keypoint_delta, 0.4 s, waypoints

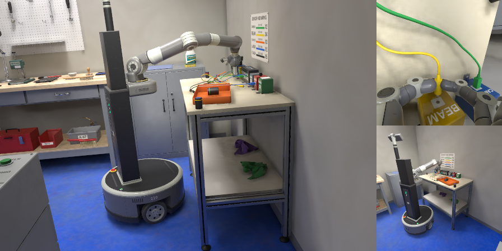R 319 378 2436, -1 89 46, -5 -46 88, 5, tips 0 -17 157, 30 126 155, 0 12 160, -30 126 156. Base. Camera 1274, -2 30 95, 100 8 0

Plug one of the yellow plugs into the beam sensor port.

R502501501501497504502502494t500517489i500500500m500471480r500500500 B500500500
